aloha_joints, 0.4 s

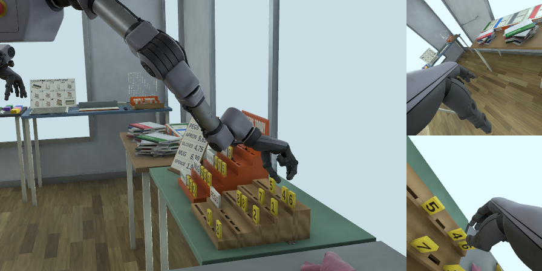R joints -36 51 66 -15 -40 93, 153 -783 165, -26 -36 -90, 53 -83 18, 21, tips 15 29 124, 22 65 126, 5 64 125, -11 40 66, -27 38 60. L joints 24 24 90 24 -77 0, 592 424 346, 0 0 -100, -100 0 0, 96, tips 15 12 123, 26 -105 124, 5 -106 125, -16 -106 122, -40 -102 103. Torso joints 715. Base. Camera -1168 -868 547, 95 24 -19, 24 -97 -2
[0.415, 0.424, 1.567, 0.425, -1.337, -0.001, 1.00, 0.015, 0.012, 0.123, 0.026, -0.105, 0.124, 0.005, -0.106, 0.125, -0.016, -0.106, 0.122, -0.040, -0.102, 0.103, -0.635, 0.886, 1.160, -0.263, -0.694, 1.616, 0.22, 0.015, 0.029, 0.124, 0.022, 0.065, 0.126, 0.005, 0.064, 0.125, -0.011, 0.040, 0.066, -0.027, 0.038, 0.060, 0.715, 0.000, 0.000, 0.000]

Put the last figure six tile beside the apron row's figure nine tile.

[0.416, 0.424, 1.567, 0.424, -1.337, -0.002, 1.00, 0.015, 0.012, 0.123, 0.026, -0.105, 0.124, 0.005, -0.106, 0.125, -0.016, -0.106, 0.122, -0.040, -0.102, 0.103, -0.601, 0.849, 0.947, -0.394, -0.515, 1.717, 0.22, 0.015, 0.029, 0.124, 0.022, 0.065, 0.126, 0.005, 0.064, 0.125, -0.011, 0.040, 0.066, -0.027, 0.038, 0.059, 0.715, 0.000, 0.000, 0.000]
